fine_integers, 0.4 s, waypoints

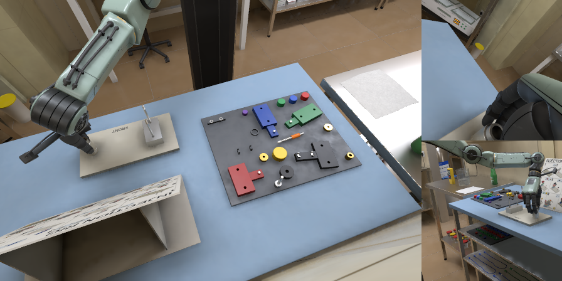R 691 -203 66, 0 0 -100, -55 -84 0, 28, tips 20 32 148, 31 78 150, 8 80 150, -14 51 67. Base. Camera 936 246 600, -51 -14 -85, -20 98 -4
69136,-20329,6616,-30095,8977,-15,2780,1974,3190,14847,3075,7798,15000,762,7962,15013,-1350,5146,6728,0,0,0

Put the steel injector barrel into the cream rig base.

69139,-20235,6610,-31087,4326,16,3745,1962,2809,14848,3075,8398,15000,762,8462,15013,-1348,4818,7586,-6,0,1
